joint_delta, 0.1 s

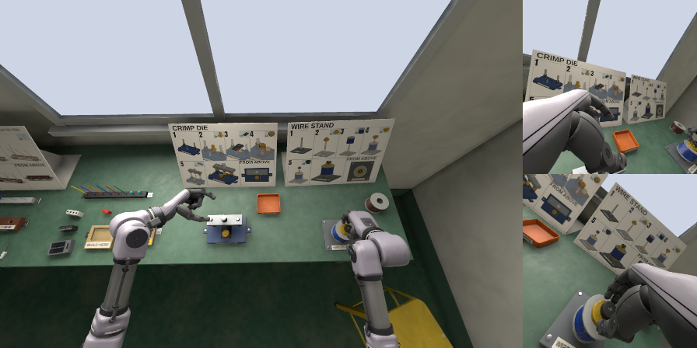R joints -14 11 118 8 -67 5, 402 -315 116, 0 -1 -100, 100 1 0, 35, tips 15 22 125, 23 71 125, 5 72 125, -11 40 65, -27 38 58. L joints -7 23 121 65 -62 25, 440 172 232, -7 -82 -57, -100 9 0, 37, tips 15 -11 125, 24 -81 126, 5 -44 74, -11 -40 66, -27 -38 59. Torso joints 578. Base. Head 0 62. Camera 224 0 872, 47 0 -88, 0 -100 0

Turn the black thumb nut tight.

R507633493784503258501t500500500i500500501m500501500r500500501l500500500 L500501500500501500499t500500500i500500500m500500500r500500499l500500500 B500500500
